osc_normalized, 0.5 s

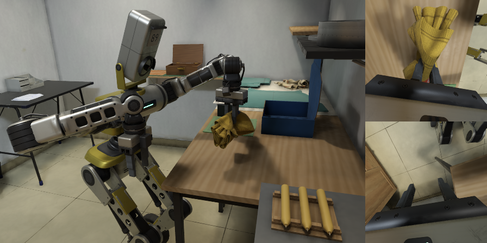R 323 -281 882, 0 0 -100, -17 99 0, 59. L 444 108 936, 0 0 -100, -100 0 0, 16. Base. Camera 892 -822 1307, -55 76 -34, 82 58 -4

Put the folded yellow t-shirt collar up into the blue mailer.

[0.000, 0.000, 0.000, 0.000, 0.000, 0.000, -0.08, 0.006, -0.004, -0.002, 0.000, -0.002, -0.013, 0.85, -0.122, 0.017, -0.474]
